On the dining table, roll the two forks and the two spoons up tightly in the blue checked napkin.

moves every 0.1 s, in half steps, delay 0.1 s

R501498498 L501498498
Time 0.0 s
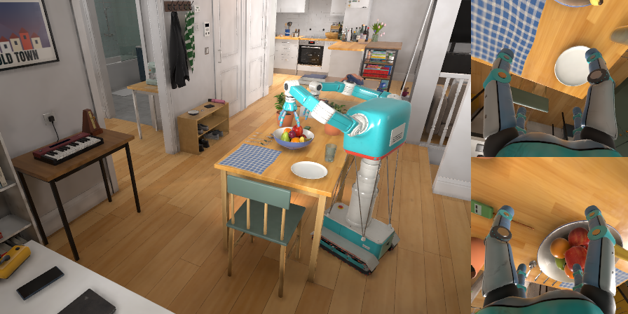C527 R642685766500600500425500434126t500427623i572500623m500572623r428500623e709640793 L583661673500600500575500566126t500573623i573500623m500427623r427500623e614624610

L505496507
L512496524e513464518
L517496536
R502496501 L520498543
L528496562
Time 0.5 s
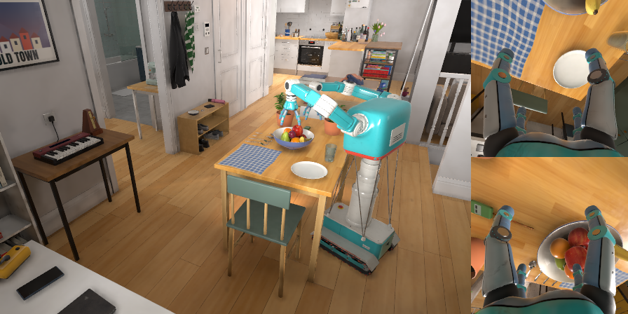C527 R642685766500600500425500434126t500427623i572500623m500572623r428500623e709640793 L586661680500600499575500566126t500573623i573500623m500427623r427500623e618614615

L537496583
L541496592e511450578
L541498592e495474572
L541498590e487490570
L542496591e487496572
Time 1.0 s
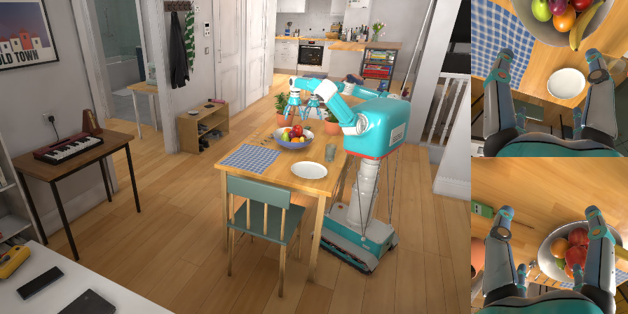C527 R642685766500600500425500434126t500427623i572500623m500572623r428500623e709639793 L595660701500600499575501566126t500573623i573500623m500427623r427500623e620603632

L541496585501502498500e490500570
L537496576e490504565
L531496562e480520550
L525496552e466536539
L513496527e473532522
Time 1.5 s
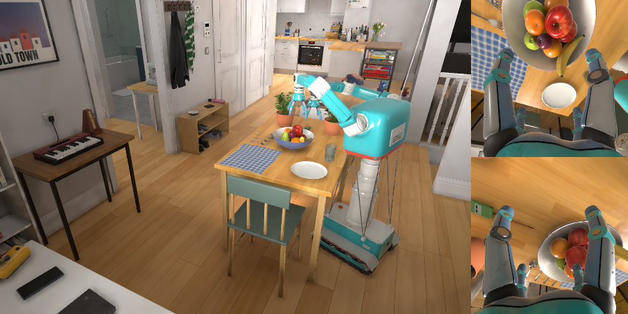C527 R642685766500600500425500434126t500427623i572500623m500572623r428500623e709640793 L605660722500600499575500566126t500573623i573500623m500427623r427500623e617604651

L503496506
hold
hold
hold
hold
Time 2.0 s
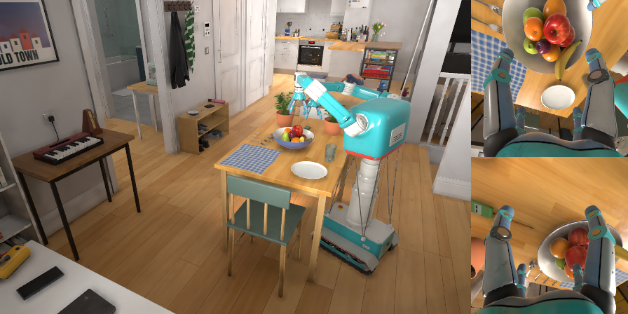C527 R642685766500600500425500434126t500427623i572500623m500572623r428500623e709640793 L606660725500600499575500566126t500573623i573500623m500427623r427500623e613608653

L503496499
hold
L503496499
hold
hold
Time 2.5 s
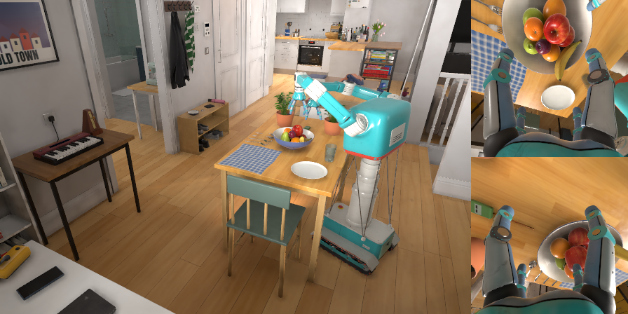C527 R642685766500600500425500434126t500427623i572500623m500572623r428500623e709640793 L606660725500600499575500566126t500573623i573500623m500427623r427500623e614607653

B500500501
B499500505
B498500511
B497500518
B495501524
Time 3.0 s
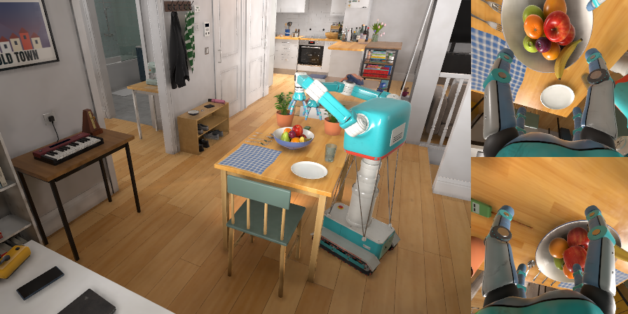C527 R641685765500600500426500433126t500427623i572500623m500572623r428500623e708640792 L606660723500600499574500567126t500573623i573500623m500427623r427500623e614607652

L500496496 B494501529
B493502535
R499498497 B492503540
B492505546
B491506552
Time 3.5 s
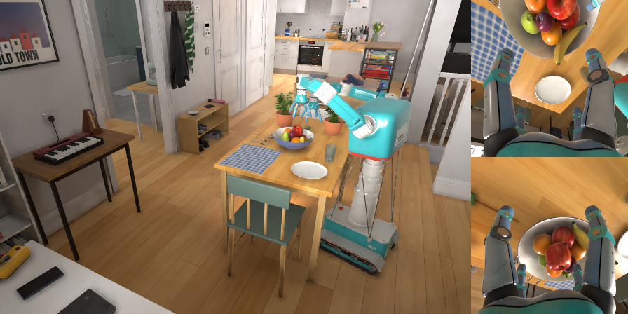C527 R637685751500600500435500424126t500427623i572500623m500572623r428500623e699640787 L607659704500600499565500576126t500573623i573500623m500427623r427500623e625607635

L501498498 B489507559
R501498498 B488508567
L502498496 B487510573
L501498498500498500500 B485511578
B484513585
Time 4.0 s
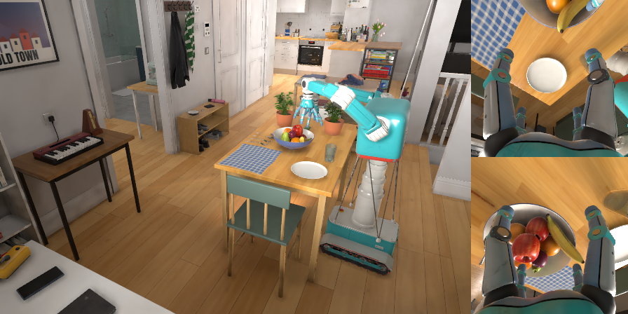C527 R633685732500600500449500414126t500427623i572500623m500572623r428500623e689640779 L611660681501600500551500586126t500573623i573500623m500427623r427500623e639607618

R501496498 L501496498 B484515593
B484517598
R499498497 B483519602
L503498499 B483521607
B484524608
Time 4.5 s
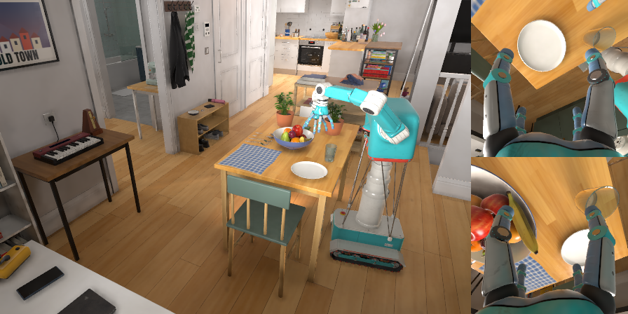C527 R634685699500600500476500403126t500427623i572500623m500572623r428500623e673640759 L628660644501600500523500597126t500573623i573500623m500427623r427500623e675608590

B485526609
R499498502500498500500 B485528613
R503496499 L503496499 B487530614
B488533611
B488534614
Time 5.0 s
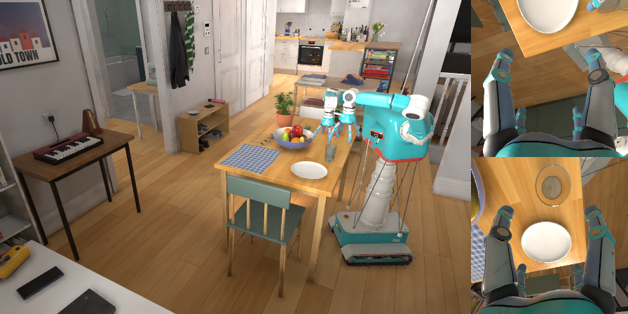C527 R643684670500600500505500400126t500427623i572500623m500572623r428500623e665640740 L652659615501600500496500600126t500573623i573500623m500427623r427500623e708608577

B488536615
B488539612
B488541611
B488543609
B488546607
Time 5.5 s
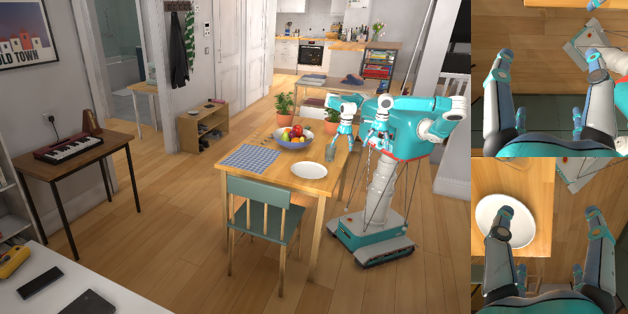C527 R659685640500600500535500406126t500427623i572500623m500572623r428500623e659640715 L685660591501600500465500594126t500573623i573500623m500427623r427500623e750608573

B488548603
B488550602
B488553600
B488555595
B489557592
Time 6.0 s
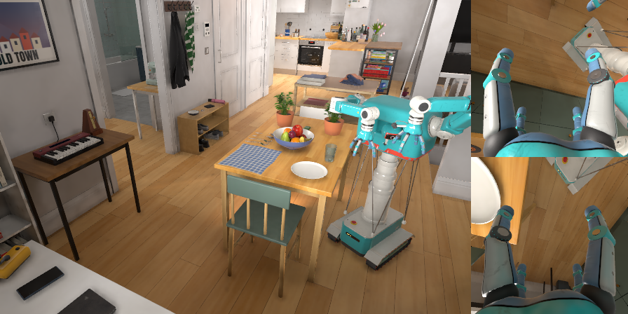C527 R680684619500600500560500420126t500427623i572500623m500572623r428500623e660640690 L719660580500600500441500580126t500573623i573500623m500427623r427500623e787608580

R500498500 B489559588
B491562573
R496498503500502500500 B490565566
L500496500 B490566560
B490568557
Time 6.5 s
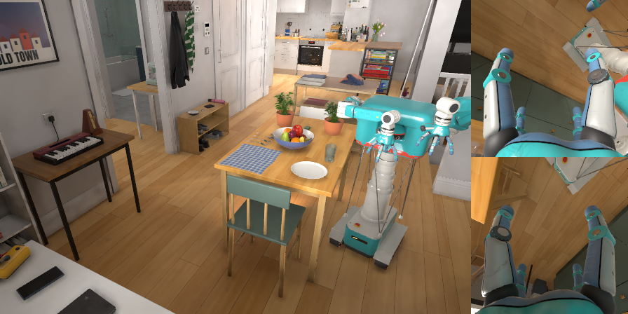C527 R700685606500600500576500435126t500427623i572500623m500572623r428500623e665640669 L747660576501600501424500565126t500573623i573500623m500427623r427500623e816608594

B491569561
B492571550
R502500496 B495574521
R490498502 L491498504 B495576504
B494577499
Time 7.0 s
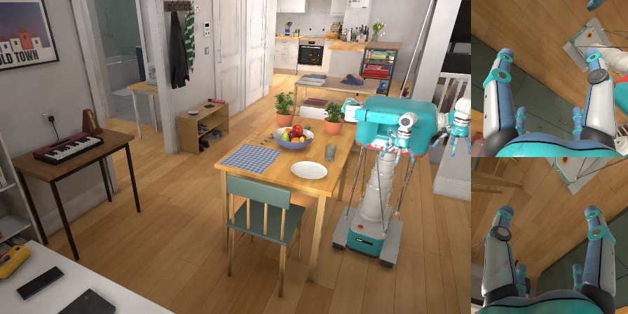C527 R715685598500600500586500448126t500427623i572500623m500572623r428500623e670640654 L766660576500600501414500551126t500573623i573500623m500427623r427500623e832608605

R499496502 L501498503500502500500 B493577501
L499496502 B493575522
R508496502 B499575522
B509577492
R489502494 B516577478
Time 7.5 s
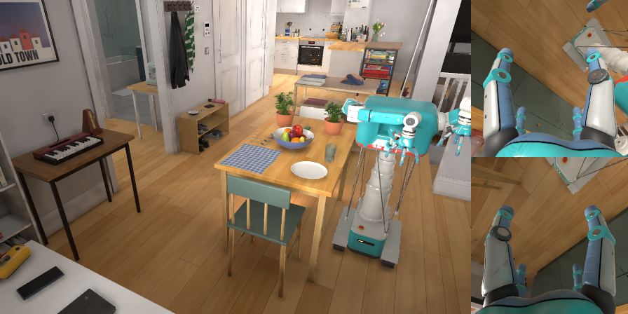C527 R720684595499600500588500452126t500427623i572500623m500572623r428500623e672640650 L771659575500600500412499548126t500573623i573500623m500427623r427500623e835607607

R491500500 L493498501 B521577477
B528576477
B536575477
B543574477
B549573477
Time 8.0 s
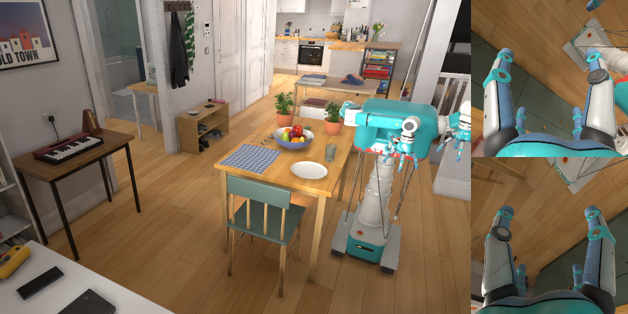C527 R710685580500600500588500452126t500427623i572500623m500572623r428500623e664640636 L762660560500600501412500548126t500573623i573500623m500427623r427500623e827607593

R502496501 B555572477
B560571477
B563570476
B565569476
B569567476
